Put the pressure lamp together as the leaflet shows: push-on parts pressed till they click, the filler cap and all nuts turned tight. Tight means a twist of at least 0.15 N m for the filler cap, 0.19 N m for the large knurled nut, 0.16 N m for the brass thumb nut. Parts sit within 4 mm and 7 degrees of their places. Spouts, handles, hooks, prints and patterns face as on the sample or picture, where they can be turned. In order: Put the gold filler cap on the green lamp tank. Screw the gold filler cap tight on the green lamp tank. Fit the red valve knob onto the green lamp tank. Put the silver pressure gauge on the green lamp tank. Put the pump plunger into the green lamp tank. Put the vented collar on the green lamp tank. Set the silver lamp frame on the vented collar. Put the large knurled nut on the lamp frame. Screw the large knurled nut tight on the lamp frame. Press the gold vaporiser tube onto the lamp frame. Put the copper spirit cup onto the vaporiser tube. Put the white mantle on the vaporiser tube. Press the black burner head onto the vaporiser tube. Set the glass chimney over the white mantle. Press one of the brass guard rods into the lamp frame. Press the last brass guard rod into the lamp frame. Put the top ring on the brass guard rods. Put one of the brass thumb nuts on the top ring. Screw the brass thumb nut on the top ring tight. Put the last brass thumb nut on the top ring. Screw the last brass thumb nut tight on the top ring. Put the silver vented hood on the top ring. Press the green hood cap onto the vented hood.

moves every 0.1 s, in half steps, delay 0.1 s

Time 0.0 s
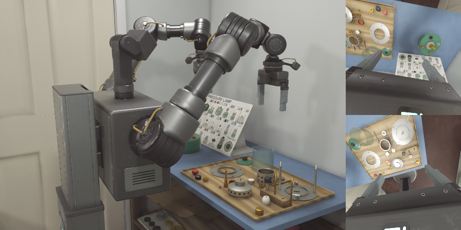C513 R584576581500600500541500409110e544511529 L531578682500600500459500591110e469511668

hold
R500498500 L500496500
R500490500e500490500 L500490500e500490500
R500480500e500480500 L500480500e499480501
R499470499e501468499 L499470499e499470501
R499462499e500462500 L499462499e500462500
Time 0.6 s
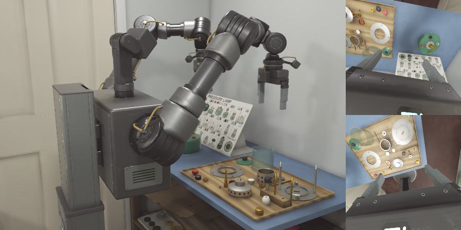C513 R584574582500600500541500409110e543509529 L531576682500600500459500591110e469509668

R500452500e497456503 L500452500e500456497
R500444500e493452507 L500444500e503452494
R500446500e493452504 L500446500e503452494
R499452499e499456501 L499454499e500454497
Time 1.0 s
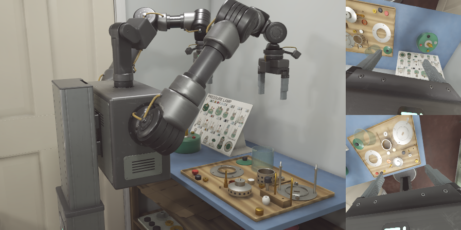C513 R584565581500600500541500409110e543500530 L531566682500600500459500591110e469500668

R500458500e501458499 L500458500e500456500
R500458500e501456499 L500458500e500456500
R500456500e500454500 L500456500e500456500
R500458500e501456499 L500458500e500458503
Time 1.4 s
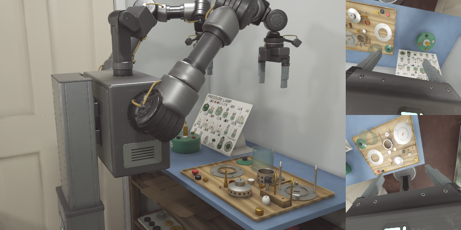C513 R584554582500600500541500409110e542489530 L531555682500600500459500591110e469488667

R500456500e500456500 L500454500e501456501
R499454499e500456500 L500454500e501456499
R501454499e500456500 L499456499e499456499
R501458499e501458499 L499458499e499458501
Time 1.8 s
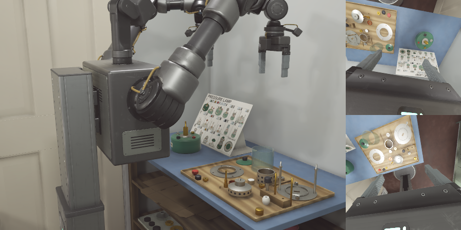C513 R584546582500600500541500409110e542482530 L531547682500600500459500591110e470481667

R500458500e500458500 L500458500e500458500
R500458500e501458499 L500458500e500458500
R500456500e500456500 L500456500e500456500
R499456499e501456499 L500456500e500456500
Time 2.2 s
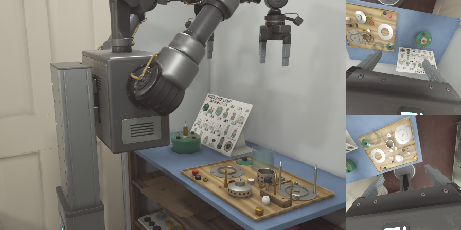C513 R584537581500600500541500409110e542473530 L531539682500600500459500591110e469473667

R499456499e500456500 L500456500e500456500
R500458500e501458499 L499458499e500458503
R500458500e500456500 L499456499e499456501
R500456500e500456500 L500456500e500456500
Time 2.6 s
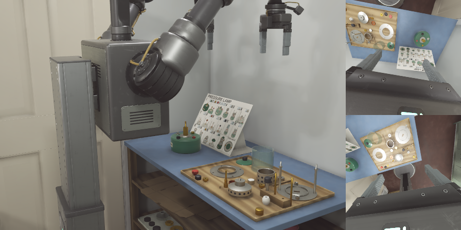C513 R584528581500600500541500409110e542464530 L531530682500600500459500591110e469464667

R500454500e500456500 L500456500e501456499
R500456500e500456500 L500456500e500456500
R499460499e503458497 L500460500e500458503
R499466499e507460496 L500466500e499460507
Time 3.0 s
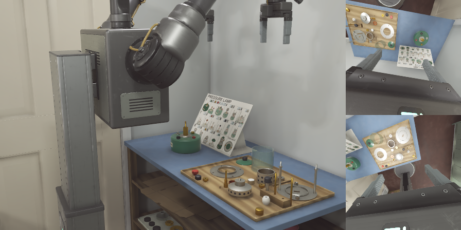C513 R584519582500600500541500409110e542455530 L531521682500600500459500591110e469455667

R500474500e509468494 L501476499e497468508
R501484501e506480497 L501484499e499480504
Re501494499
hold
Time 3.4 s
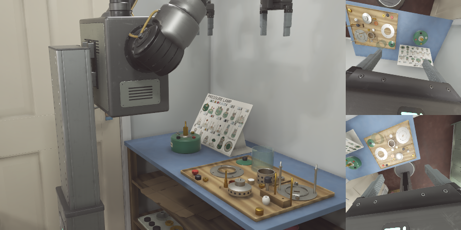C513 R584514581500600500541500409110e544448529 L531515682500600500459500591110e469448669

hold
R499498499
hold
hold
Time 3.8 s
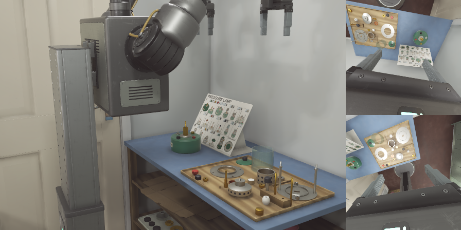C513 R584514581500600500541500409110e544448529 L531515682500600500459500591110e469448668

B493500500
B479500500
B466500500
B464500500
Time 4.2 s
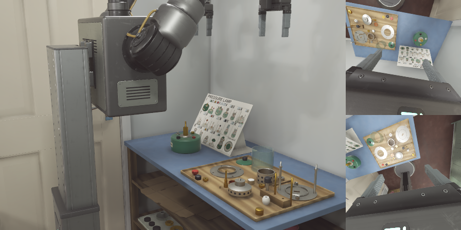C513 R581515580499600500541500409110e540448528 L529516681499600500459500591110e466448667

B472500500
L490494496 B487500499
B498500493
B502500482
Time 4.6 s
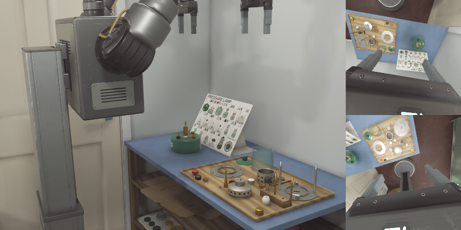C513 R567512573501600500541500409110e530448522 L515513674501600500459500591110e456448662

B502500468
R504502496 L506500494 B501500456
L488488484 B500500447
R482490482 B499500439
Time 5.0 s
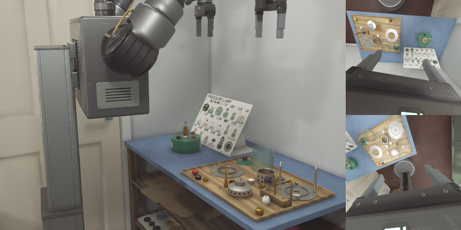C513 R575515562499600499531500405110e529448515 L534516668499600499469500595110e466448660

L492492491 B499500431
B499500426
R511506505 B500500424
L508504502 B501500423
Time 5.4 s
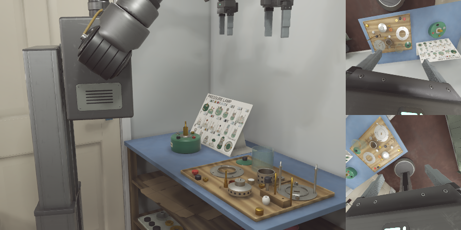C513 R573514527500600500508500400110e518448491 L558515639500600500492500600110e495448647

R499498497 B501500424
B500500427
L491494497 B499500432
B500500439
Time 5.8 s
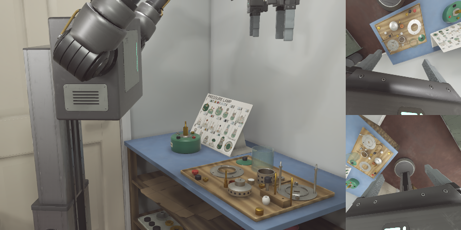C513 R567514495500600500486500401110e505448473 L576515608500600500514500599110e517448631

B500500449
B500500458
R503500507 L503502507 B500500470
R500500504 L498500504 B500500482
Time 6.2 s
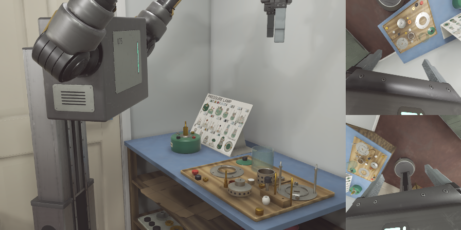C513 R560514480500600500474500403110e497448466 L584515591500600500526500597110e526448621

L496498504
R498498504
L500500506
hold
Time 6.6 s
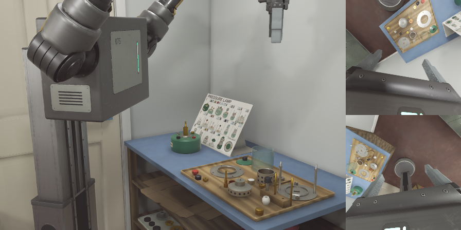C513 R559514478500600500472500404110e495448464 L584515588500600500528500596110e529448619

hold
hold
hold
hold
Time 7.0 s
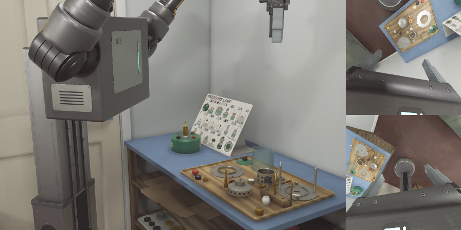C513 R559514478500600500472500404110e495448464 L585515589500600500528500596110e528448619

hold
hold
hold
E511500
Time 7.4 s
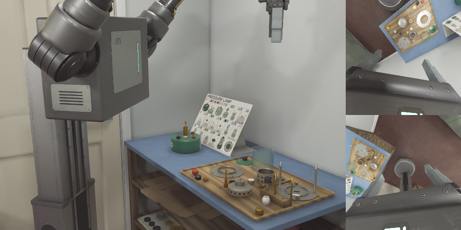C513 R559514478500600500472500404110e495448464 L584515589500600500528500596110e528448619

E535502
E569503
E601504
E625505
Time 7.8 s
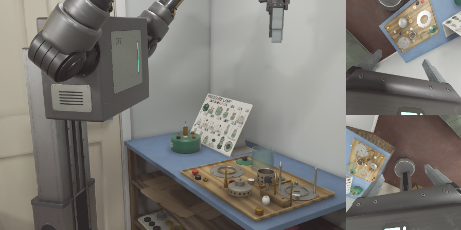C513 R559514478500600500472500404110e495448464 L584515589500600500528500596110e529448619

E635506
E630506
E610505
E578503
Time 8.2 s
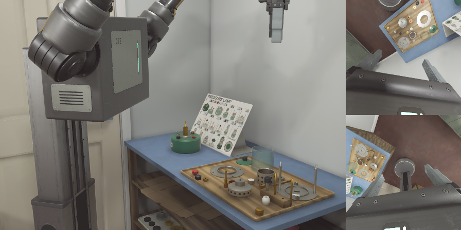C513 R559514478500600500472500404110e495448464 L584515589500600500528500596110e529448619

hold
hold
hold
hold
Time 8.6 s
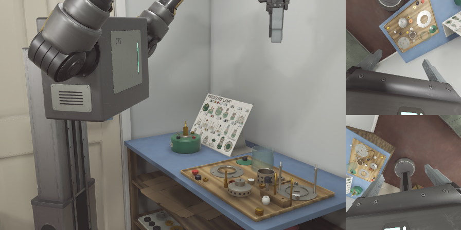C513 R559514478500600500472500404110e495448464 L584515589500600500528500596110e529448619

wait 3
L500502500
L500518507501502502500
L500548516503506505500
L499586529505510509500
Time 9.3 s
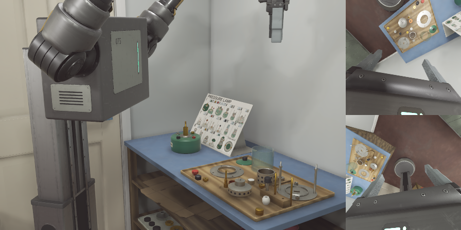C513 R559514478500600500472500404110e495448464 L584516589500600500529500596110e529449619

L496622540506512510500e547568554
L488650549505516511500e554592570
L475670555505520511500e550610582
L457676557502522508500e538618589
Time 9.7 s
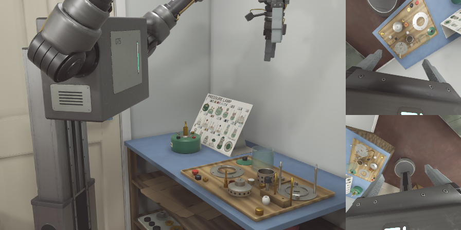C513 R559514478500600500472500404110e495448464 L583539596493600505537498593110e538461629

L442676554499520505500e524628598
L427670554497518502500e506634602
L419654552493516497500e487630597
L416630547491514494500e467616593
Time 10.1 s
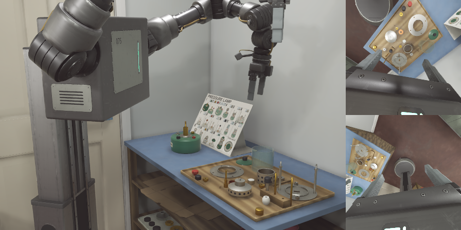C513 R559514478500600500472500404110e495448464 L573576608489599506550500587110e543487648

L417606541492510491500e454600586
L421584536494506490500e448584576
L433560532495502491500e449564559
L446540523498502492500e456546548
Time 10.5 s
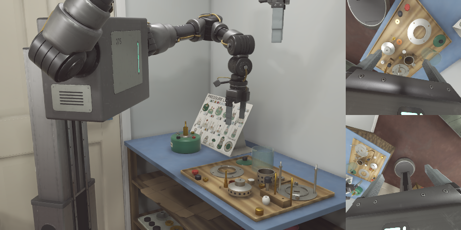C513 R559514478500600500472500404110e495449465 L556599617495600502556501583110e535508666

L463526516499502494500
L481512507498500497500
L492504502
hold
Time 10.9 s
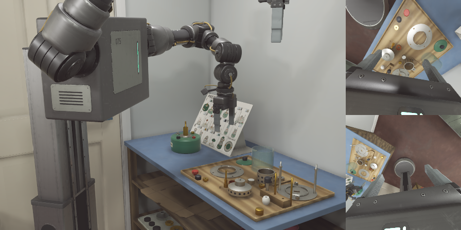C513 R559514478500600500472500404110e495449464 L548605620500600500557500582110e528515673

L500500500
hold
hold
L503506489
L506514475
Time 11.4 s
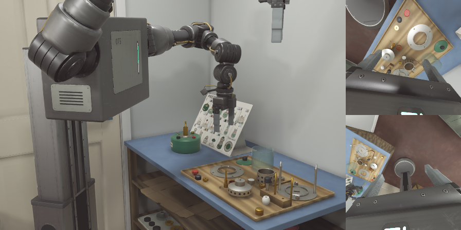C513 R559514478500600500472500404110e495449464 L548605620500600500557500582110e528515673

L514526454500502500500
L522536433500504500460
L529546412500504500460
L530552400500502500460
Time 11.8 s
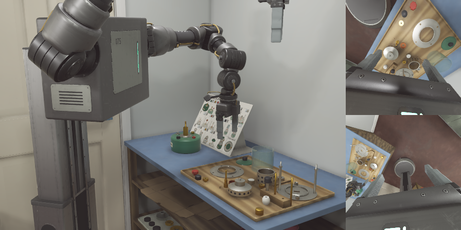C513 R559514478500600500472500404110e495448465 L551612610499600500558500581107e536517665

L530556392499504498460
L530556392499504498460
L531558394499504498468e556534388
L530558395500504500500
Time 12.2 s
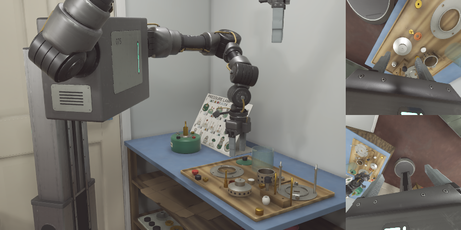C513 R559514478500600500472500404110e495449464 L557623588500600500560500580060e552524644

L531556394
L532556391499504498500
L531556394
L531558397499504498500
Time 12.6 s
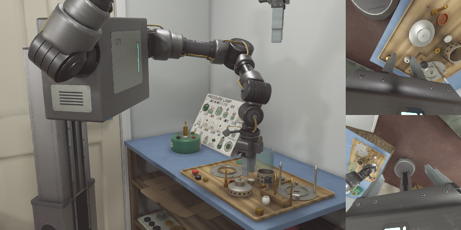C513 R559514478500600500472500404110e495449465 L564635566500600500562500578039e560532620

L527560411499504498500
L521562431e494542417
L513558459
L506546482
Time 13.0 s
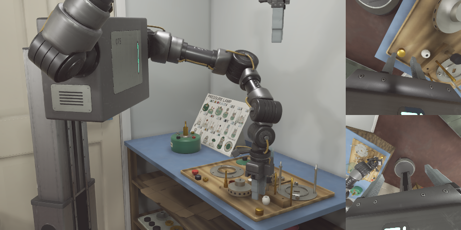C513 R559514478500600500472500404110e495448465 L569648549500600500564500577039e560542600

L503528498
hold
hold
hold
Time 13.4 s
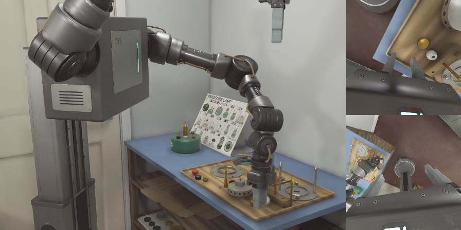C513 R559514478500600500472500404110e495448464 L569653548500600500564500577039e559547596

hold
hold
L498484504
L498470513
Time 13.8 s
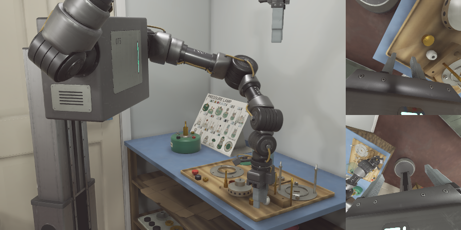C513 R559514478500600500472500404110e495448464 L569653548500600500564500577039e559547596

L498472534
L495486557
L492500571500498500500e500490561
L494510571
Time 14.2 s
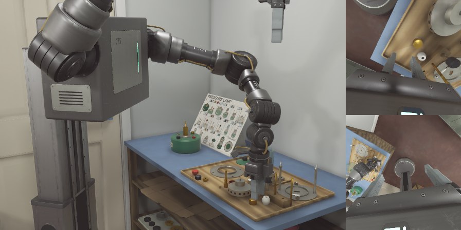C513 R559514478500600500472500404110e495448464 L568648558501600500563500577039e560543607

L496520554
L497526530
L497518511
hold
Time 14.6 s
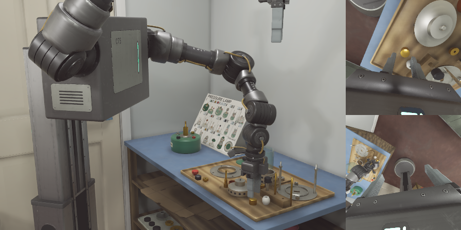C513 R559514478500600500472500404110e495448464 L568652566500600500563500578039e559544613

L500500500
hold
L500500500
L499506503
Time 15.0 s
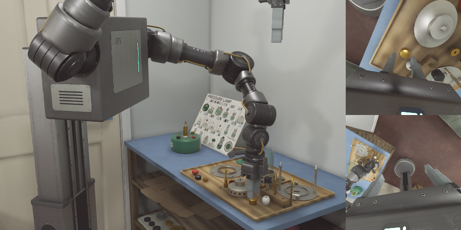C513 R559514478500600500472500404110e495448464 L568653566501600500563500578039e558545613

L500516507501500502500
L499526510
L499532505
L498528501
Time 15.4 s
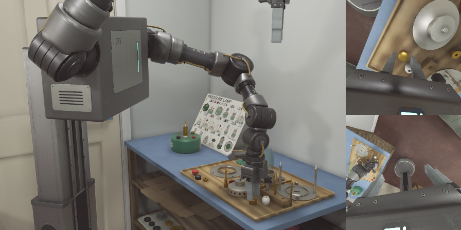C513 R559514478500600500472500404110e495448464 L568656567500600500563500578039e558547613

L499516498
L500506500
hold
L500500500
L499500498500500500497
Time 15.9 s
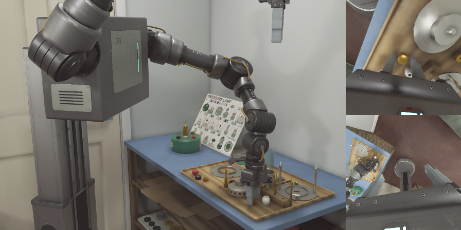C513 R559514478500600500472500404110e495448464 L567660567500600500563500578039e557549612

hold
hold
L500500500500500500497
L500500500500500500497
L500500500500500500497
